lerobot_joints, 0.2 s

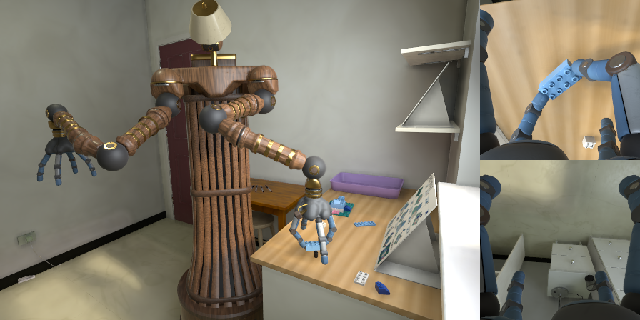R joints 17 64 75 124 -75 -115 -144, 230 -702 286, 0 0 -100, 98 17 0, 195, tips 0 -110 179, 109 0 179, 0 109 179, -109 0 179. L joints -40 84 117 108 -75 -66 16, 605 321 65, 1 0 -100, -3 -100 0, 57, tips 0 37 178, 117 0 176, 0 -40 178, -126 0 172. Torso joints 369. Base. Camera 1487 -11 566, -98 8 -20, 9 100 -4
{"right_j1.pos": 17.1, "right_j2.pos": 64.5, "right_j3.pos": 75.4, "right_j4.pos": 123.6, "right_j5.pos": -74.8, "right_j6.pos": -115.4, "right_j7.pos": -143.9, "right_grip.pos": 100, "right_thumb_x.pos": 0.0, "right_thumb_y.pos": -109.6, "right_thumb_z.pos": 178.9, "right_index_x.pos": 109.4, "right_index_y.pos": 0.0, "right_index_z.pos": 179.0, "right_middle_x.pos": 0.0, "right_middle_y.pos": 109.4, "right_middle_z.pos": 179.0, "right_ring_x.pos": -109.4, "right_ring_y.pos": 0.0, "right_ring_z.pos": 179.0, "left_j1.pos": -40.4, "left_j2.pos": 84.5, "left_j3.pos": 117.1, "left_j4.pos": 107.5, "left_j5.pos": -74.8, "left_j6.pos": -66.0, "left_j7.pos": 16.2, "left_grip.pos": 29, "left_thumb_x.pos": 0.0, "left_thumb_y.pos": 36.6, "left_thumb_z.pos": 178.1, "left_index_x.pos": 117.4, "left_index_y.pos": 0.0, "left_index_z.pos": 176.3, "left_middle_x.pos": -0.2, "left_middle_y.pos": -39.9, "left_middle_z.pos": 178.4, "left_ring_x.pos": -126.1, "left_ring_y.pos": 0.0, "left_ring_z.pos": 172.5, "t1.pos": 369.4, "forward.pos": 0.0, "left.pos": 0.0, "turn_left.pos": 0.0}

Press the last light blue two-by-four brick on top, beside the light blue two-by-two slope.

{"right_j1.pos": 17.2, "right_j2.pos": 64.5, "right_j3.pos": 75.4, "right_j4.pos": 123.6, "right_j5.pos": -74.9, "right_j6.pos": -115.4, "right_j7.pos": -144.0, "right_grip.pos": 100, "right_thumb_x.pos": 0.0, "right_thumb_y.pos": -109.6, "right_thumb_z.pos": 178.9, "right_index_x.pos": 109.4, "right_index_y.pos": 0.0, "right_index_z.pos": 179.0, "right_middle_x.pos": 0.0, "right_middle_y.pos": 109.4, "right_middle_z.pos": 179.0, "right_ring_x.pos": -109.4, "right_ring_y.pos": 0.0, "right_ring_z.pos": 179.0, "left_j1.pos": -39.2, "left_j2.pos": 84.2, "left_j3.pos": 116.6, "left_j4.pos": 114.0, "left_j5.pos": -72.7, "left_j6.pos": -68.8, "left_j7.pos": 5.1, "left_grip.pos": 21, "left_thumb_x.pos": 0.0, "left_thumb_y.pos": 13.8, "left_thumb_z.pos": 166.9, "left_index_x.pos": 115.5, "left_index_y.pos": 0.0, "left_index_z.pos": 176.8, "left_middle_x.pos": -0.2, "left_middle_y.pos": -5.6, "left_middle_z.pos": 161.0, "left_ring_x.pos": -122.1, "left_ring_y.pos": 0.0, "left_ring_z.pos": 174.5, "t1.pos": 369.0, "forward.pos": 0.1, "left.pos": -0.1, "turn_left.pos": 0.0}
